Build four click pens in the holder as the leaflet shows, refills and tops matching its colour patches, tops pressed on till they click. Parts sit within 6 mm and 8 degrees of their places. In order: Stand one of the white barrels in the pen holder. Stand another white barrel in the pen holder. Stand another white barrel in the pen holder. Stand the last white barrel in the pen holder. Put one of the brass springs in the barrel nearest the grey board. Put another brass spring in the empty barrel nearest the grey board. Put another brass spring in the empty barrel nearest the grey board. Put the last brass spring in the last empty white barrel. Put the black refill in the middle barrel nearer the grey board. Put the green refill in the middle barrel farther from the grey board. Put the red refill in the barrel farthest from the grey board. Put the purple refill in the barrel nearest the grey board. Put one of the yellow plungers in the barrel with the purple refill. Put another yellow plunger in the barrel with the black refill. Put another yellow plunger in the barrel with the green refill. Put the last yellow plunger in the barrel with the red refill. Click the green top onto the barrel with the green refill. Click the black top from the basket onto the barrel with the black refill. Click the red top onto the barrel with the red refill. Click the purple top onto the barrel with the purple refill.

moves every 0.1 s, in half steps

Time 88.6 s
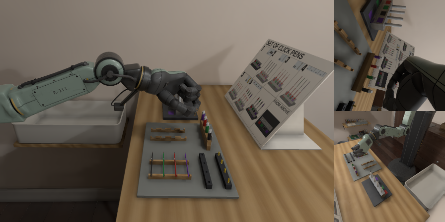C527 R524573399579548462546492588000t522547628i525563631m508554575r487551568e386563370

R485474602496496493500
R487476602496496493500
R487478604496494493500
R485480604494494492500
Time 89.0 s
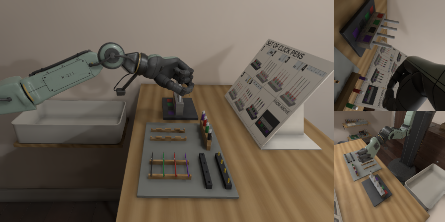C527 R522567422583541463543493590000t522547628i525563631m508554575r487551568e388562378

R485482604496496491500
R484486606496496491500
R484490606496496493500
R484494606496496493500
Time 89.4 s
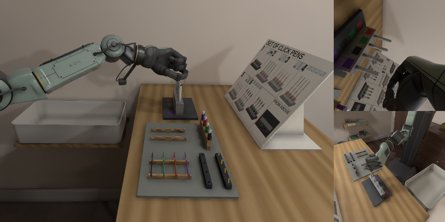C527 R518564445586535464541494591000t522547628i525563631m508554575r487551568e390559387

R484496606496496493500
R485500604496496493500
R484504597496496493500
R486510590496494493500
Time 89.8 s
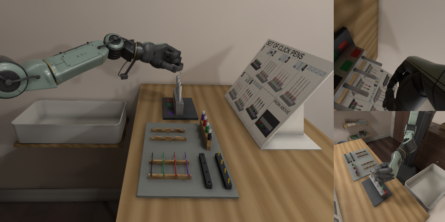C527 R515563468589528464539495592000t522547628i525563631m508554575r487551568e393554399

R490522568
R494530540499498498500
R497522518
hold
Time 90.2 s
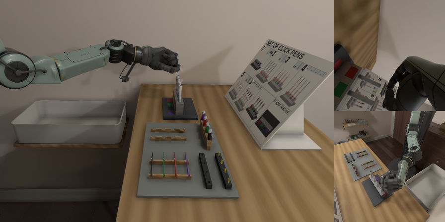C527 R514568478590525465537495593000t522547628i525563631m508554575r487551568e395551405

hold
hold
hold
hold
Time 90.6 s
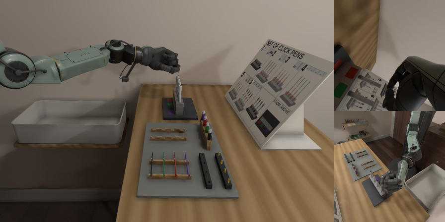C527 R514568478590525465537495593000t522547628i525563631m508554575r487551568e395551405

R498506499
R499510498501500502500
R498514499
R500512500
